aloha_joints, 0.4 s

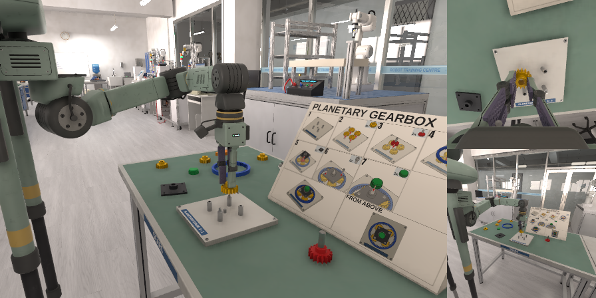R joints -19 101 83 114 77 92 94, 570 -279 88, 0 0 -100, -17 -99 0, 20. Torso joints 619. Base. Camera 233 -858 354, 47 84 -27, 87 -49 0
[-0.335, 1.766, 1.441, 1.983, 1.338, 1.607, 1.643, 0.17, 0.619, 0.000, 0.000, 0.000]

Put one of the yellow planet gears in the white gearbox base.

[-0.334, 1.742, 1.479, 2.000, 1.375, 1.580, 1.625, 0.10, 0.619, 0.000, 0.000, 0.000]
